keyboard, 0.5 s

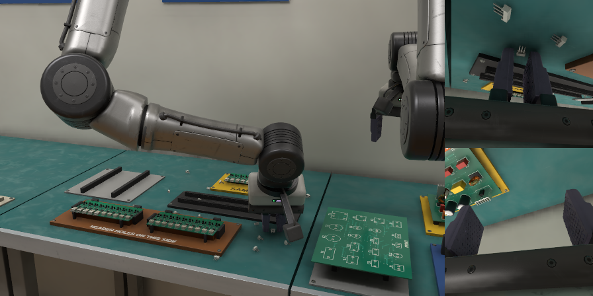R 364 234 868, 8 99 11, -83 0 56, 94. L 95 366 761, 0 90 43, -100 0 1, 15. Base. Camera 1186, 0 28 96, 100 0 0

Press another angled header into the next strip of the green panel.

L> x3
